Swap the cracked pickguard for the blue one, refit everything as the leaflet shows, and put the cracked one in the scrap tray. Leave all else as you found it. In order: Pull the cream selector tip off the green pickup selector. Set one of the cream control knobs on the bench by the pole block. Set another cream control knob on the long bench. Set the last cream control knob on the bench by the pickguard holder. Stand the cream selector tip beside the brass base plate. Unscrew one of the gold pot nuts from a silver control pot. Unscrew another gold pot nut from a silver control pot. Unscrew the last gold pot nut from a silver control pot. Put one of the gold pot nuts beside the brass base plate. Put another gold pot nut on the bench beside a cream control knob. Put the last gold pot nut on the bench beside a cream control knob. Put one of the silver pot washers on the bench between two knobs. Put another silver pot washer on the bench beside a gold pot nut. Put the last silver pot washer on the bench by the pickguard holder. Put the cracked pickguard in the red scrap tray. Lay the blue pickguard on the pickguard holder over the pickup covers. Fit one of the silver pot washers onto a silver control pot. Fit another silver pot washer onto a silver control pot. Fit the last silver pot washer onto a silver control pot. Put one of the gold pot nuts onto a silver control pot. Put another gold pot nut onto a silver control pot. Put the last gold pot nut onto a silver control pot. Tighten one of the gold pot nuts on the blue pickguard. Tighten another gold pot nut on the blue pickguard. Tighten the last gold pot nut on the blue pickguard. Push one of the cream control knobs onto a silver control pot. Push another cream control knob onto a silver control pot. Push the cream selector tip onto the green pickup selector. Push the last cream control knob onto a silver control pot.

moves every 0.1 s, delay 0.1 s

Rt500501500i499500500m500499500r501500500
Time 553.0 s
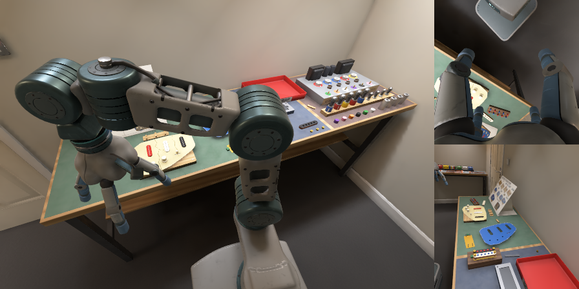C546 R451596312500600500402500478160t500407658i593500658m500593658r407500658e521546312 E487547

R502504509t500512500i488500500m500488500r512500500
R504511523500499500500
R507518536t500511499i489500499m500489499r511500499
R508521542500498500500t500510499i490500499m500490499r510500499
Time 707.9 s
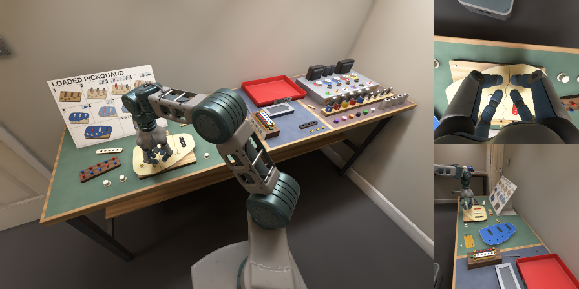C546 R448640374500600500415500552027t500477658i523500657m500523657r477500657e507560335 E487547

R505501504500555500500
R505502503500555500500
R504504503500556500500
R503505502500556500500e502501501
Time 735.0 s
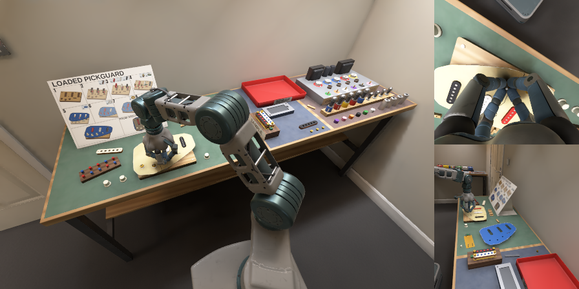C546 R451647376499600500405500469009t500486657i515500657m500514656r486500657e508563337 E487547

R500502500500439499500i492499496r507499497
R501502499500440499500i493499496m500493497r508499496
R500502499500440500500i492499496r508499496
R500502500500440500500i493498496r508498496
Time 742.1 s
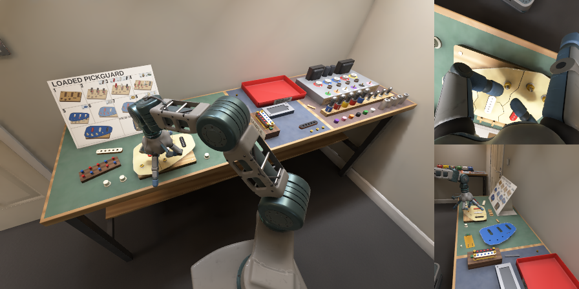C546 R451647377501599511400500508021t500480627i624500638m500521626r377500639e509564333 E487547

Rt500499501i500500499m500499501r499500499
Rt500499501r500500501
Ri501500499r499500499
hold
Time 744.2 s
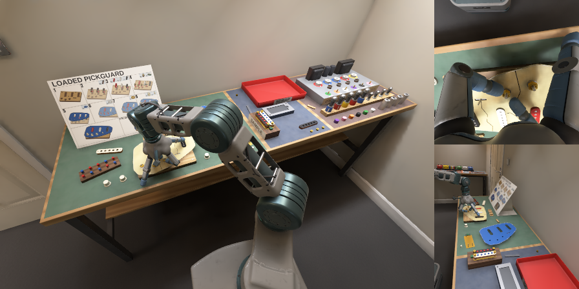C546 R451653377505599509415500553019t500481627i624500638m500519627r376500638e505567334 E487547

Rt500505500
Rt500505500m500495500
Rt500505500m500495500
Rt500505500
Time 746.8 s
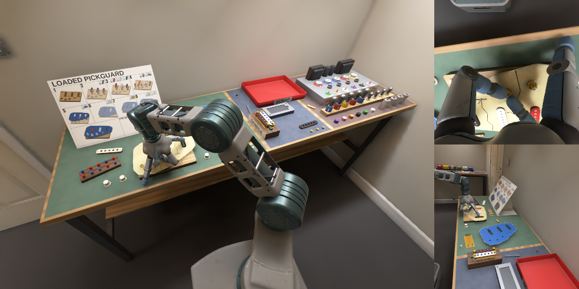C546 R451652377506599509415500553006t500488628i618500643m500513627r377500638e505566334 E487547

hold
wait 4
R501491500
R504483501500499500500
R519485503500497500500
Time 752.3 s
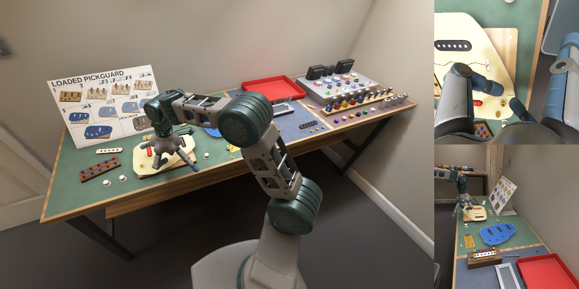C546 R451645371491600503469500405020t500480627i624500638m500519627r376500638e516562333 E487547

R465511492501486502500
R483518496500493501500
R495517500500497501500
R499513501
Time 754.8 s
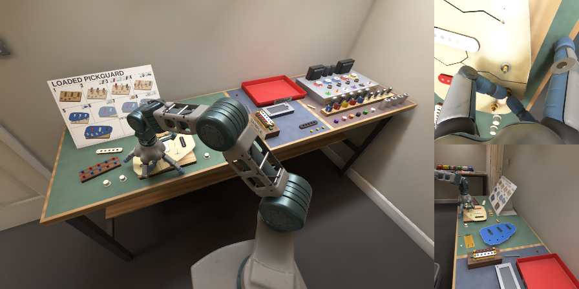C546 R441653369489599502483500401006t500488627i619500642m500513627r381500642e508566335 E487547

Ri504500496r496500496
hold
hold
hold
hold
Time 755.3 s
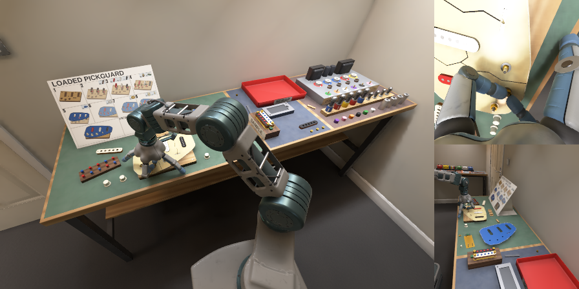C546 R441653369489599502483500401006t500488627i622500639m500513627r378500639e508566335 E487547

hold
R500498500
R500497500
R500497500
hold
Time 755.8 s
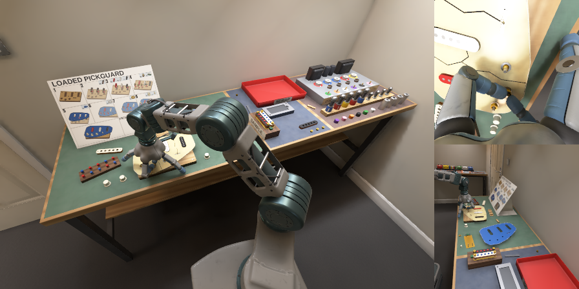C546 R441652369489599502483500401006t500488627i622500639m500513627r378500639e508566335 E487547

hold
hold
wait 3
R500491500500501500500
R500480500500503500500
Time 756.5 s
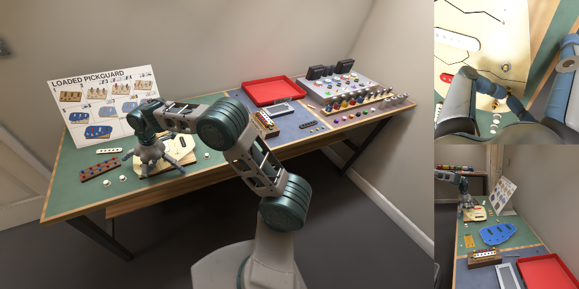C546 R441650369489599502483500402006t500488627i622500639m500513627r378500639e509565334 E487547

R500467500500508500500
R498457498500514499500
R490454490499519499500
R480459481499524499500
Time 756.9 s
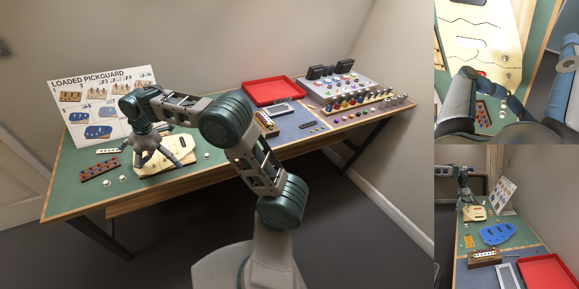C546 R439634367490599503464499407006t500488627i622500639m500513627r378500639e509560332 E487547

R470475471500527499500e477501485
R464494465500528499500
R466517467500528499500
R472536474500527500500
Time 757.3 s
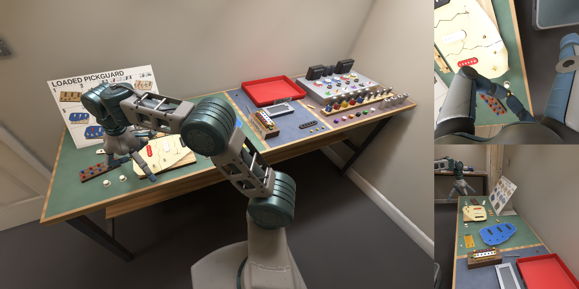C546 R425630355493600507429500430006t500488627i622500639m500513627r378500639e498562326 E487547

R484548484501526500500
R494552494501524501500
R498549498501519501500
R500541500500513501500
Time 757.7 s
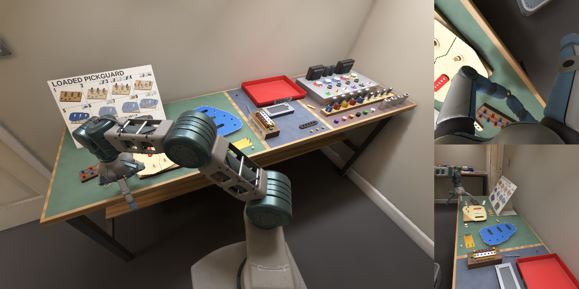C546 R421651350496599510409500459006t500488627i622500639m500513627r378500639e490569324 E487547

R501529500500507501500
R501517501500503501500
R501508500
hold
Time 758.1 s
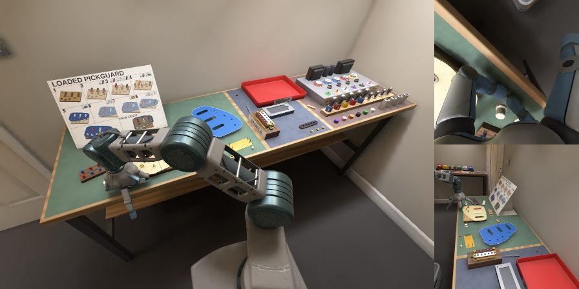C546 R421660350496599510406500466006t500488627i622500639m500513627r378500639e489572325 E487547

R500500500
hold
Rt500502498i501500499m500497497r499500499
Rt500501499m500499499
Rt500499500i501500500m500501500r500500501
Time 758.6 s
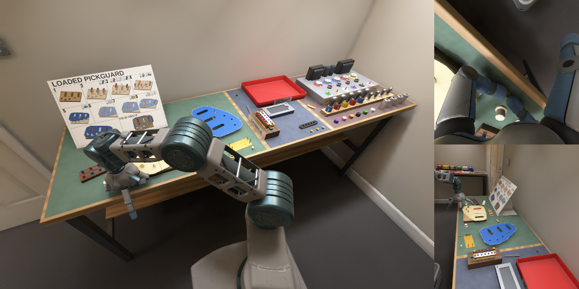C546 R421660350496599510406499465006t500488627i622500639m500513627r378500639e489572325 E487547

R500499500t500496500i501500500m500503500r499500500
Rt500494500i499500500m500506500r501500500
Rt500493500i499500500m500506500r500500499
Ri501500500m500505500r499500499
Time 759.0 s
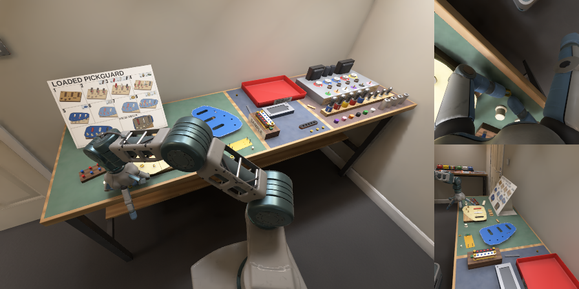C546 R421660350496599510406499465016t500482627i622500639m500517627r378500639e489572325 E487547

Ri500500501r499500500
Rr499500500
Ri501500500
hold
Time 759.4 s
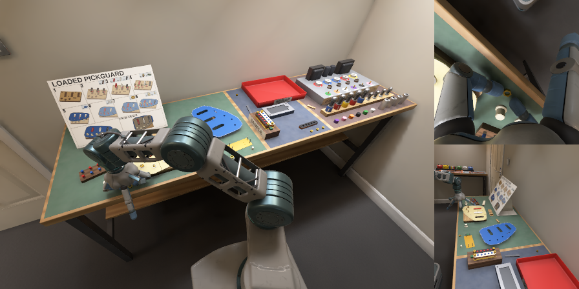C546 R421660350496599510406499465021t500480627i623500639m500520627r376500638e489572325 E487547

hold
R500498500e501504500
R500493500
R501486501500499500500
R503479507500495500500
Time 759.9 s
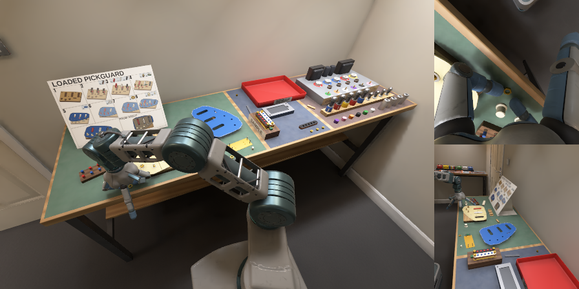C546 R421657350496599510407500465021t500480627i624500638m500520627r376500638e490572324 E487547

R506476515500489500500
R512480528500484500500
R516487537500480500500
R516491537500483500500
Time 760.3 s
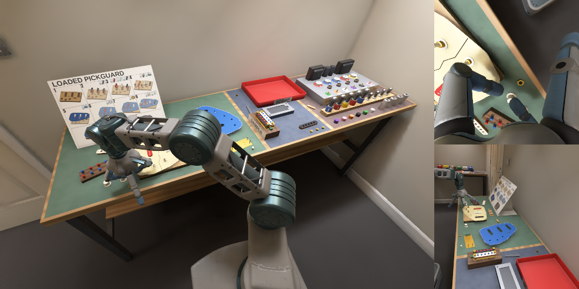C546 R426649361493599509417499444021t500480627i624500638m500520627r376500638e495568329 E487547

R512494529500488500500
R506496515500494500500
R502499505
hold
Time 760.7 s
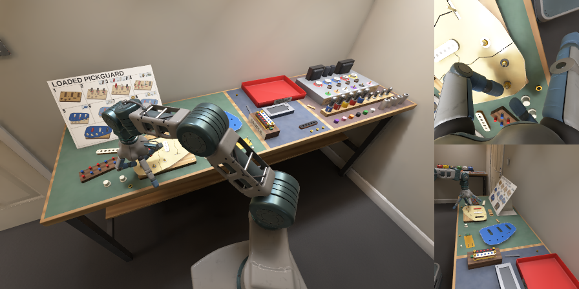C546 R429647369492599508424499435021t500480627i624500638m500520627r376500638e498568333 E487547

hold
hold
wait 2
R500504500500493499500
R500508500501486499500
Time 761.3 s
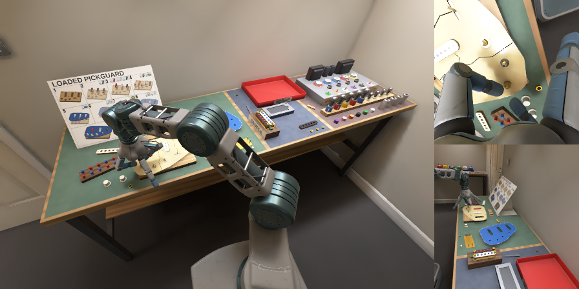C546 R429648369493599508426500432021t500480627i624500638m500520627r376500638e497569333 E487547

R500510500501485500500
R501510500500488500500
R500509500500493500500
R500508500
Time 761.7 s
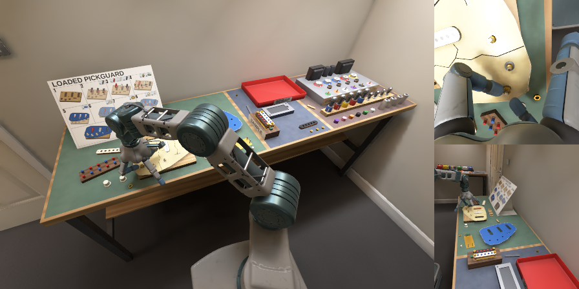C546 R429652369492599507439501420021t500480627i624500638m500520627r376500638e497570334 E487547

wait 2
R500500500
hold
Rt500505500m500495500
hold
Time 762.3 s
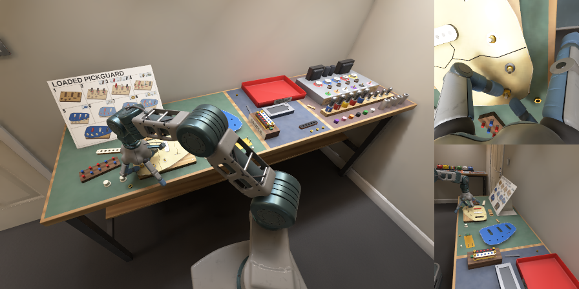C546 R429653369491599507440501420020t500481627i624500638m500519627r376500638e497570334 E487547

Rt500505500
Rt500505500m500495500
Rt500505500m500495500
Rt500505500m500495500
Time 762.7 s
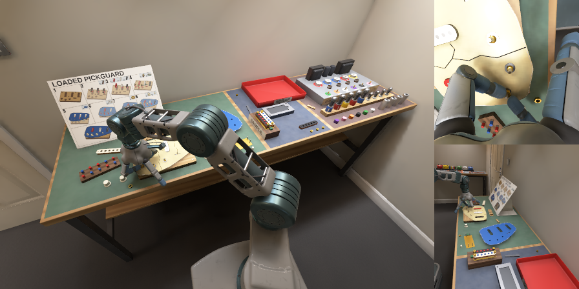C546 R429653369491599507439501420008t500487627i624500638m500514627r376500638e497570334 E487547

Rt500500499m500500499
Rt500501498i499500501m500498497r502500502
Ri496500504m500497497r506500505
Ri494500505r507500506
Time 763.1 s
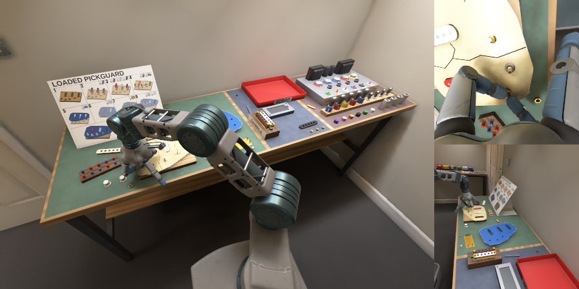C546 R429653369491599507439501420006t500488627i623500639m500513627r378500640e497570334 E487547

Rt500502499i493500506r507500506
Ri493500505m500496497r507500505
Rt500503498i493500505r507500505
Ri502500499r498500499
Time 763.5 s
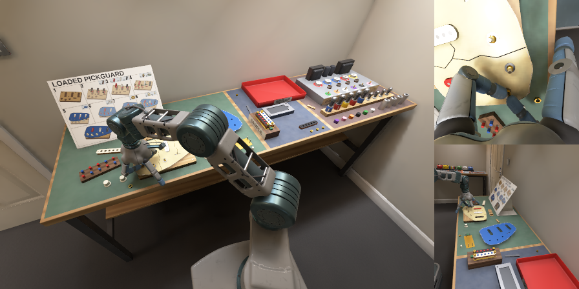C546 R429653369491599507440501420006t500488627i615500646m500513627r387500647e497570334 E487547

Ri503500497r498500498
Ri503500498r498500498
Ri502500499r498500499
Ri503500498r497500497
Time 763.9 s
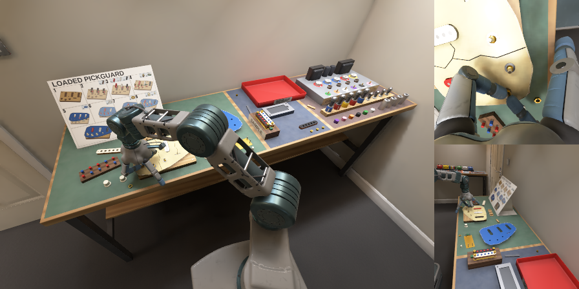C546 R429653369491599507439501420006t500488627i618500644m500513627r385500645e497570334 E487547

Ri502500499
Ri502500499
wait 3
R500498500
R500497500
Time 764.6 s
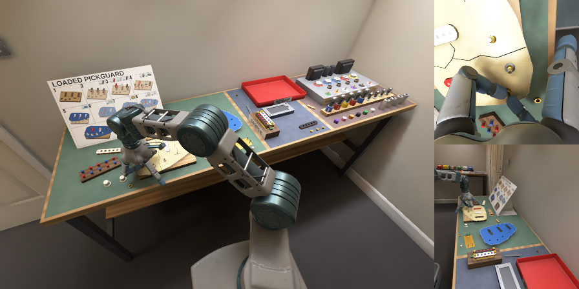C546 R429653369492599507440501420006t500488627i620500642m500513627r381500643e497570334 E487547

R500497500
hold
hold
hold
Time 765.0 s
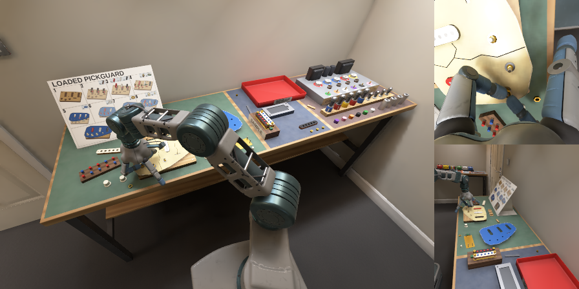C546 R429652369491599507440501420006t500488627i620500642m500513627r381500643e497569334 E487547

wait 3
R499492500500501500500
R497486498500503500500
R487488488499510500500
R475494478499518499500e478506490
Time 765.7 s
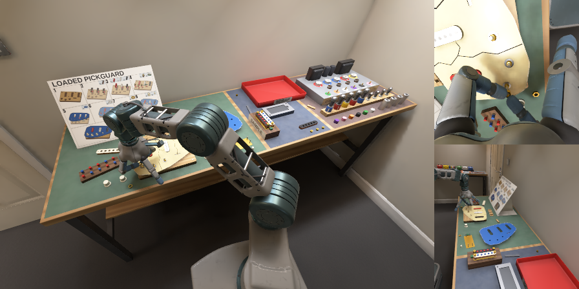C546 R426648367492599507434500425006t500488627i620500642m500513627r381500643e496569332 E487547

R468499472499525499500e471510487
R467500470499529499500e469510485
R468500471500531499500e468511483
R468500472500531500500
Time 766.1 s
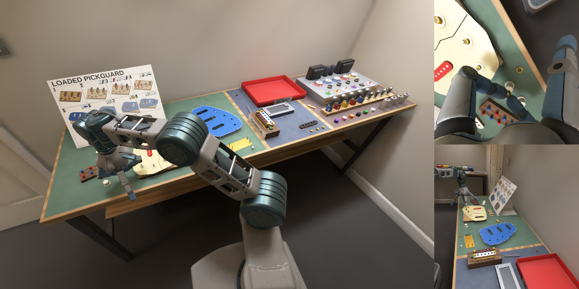C546 R413647355497600509409500458006t500488627i620500642m500513627r381500643e482573326 E487547

R469501472500531500500
R470502473501532500500
R469507472502531500500
R470513474502529500500
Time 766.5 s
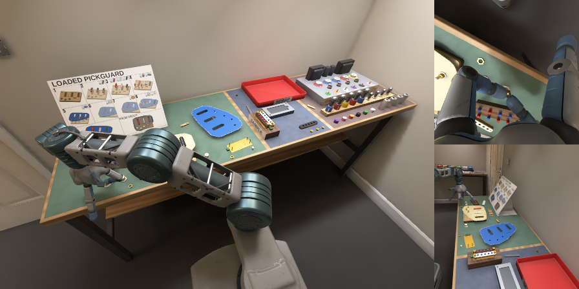C546 R399649343501599510400501505006t500488627i620500642m500513627r381500643e467578318 E487547

R480522483501524500500
R492528493501518500500
R499523500501510501500e497520501
R500515500e501515502
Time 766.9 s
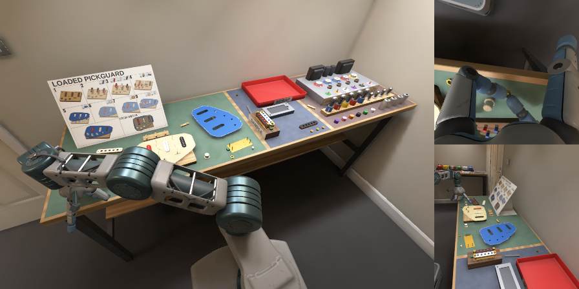C546 R394659338504599511406501533006t500488627i620500642m500513627r381500643e459587315 E487547

R501507500
R501502501
R500500500500500500500
hold
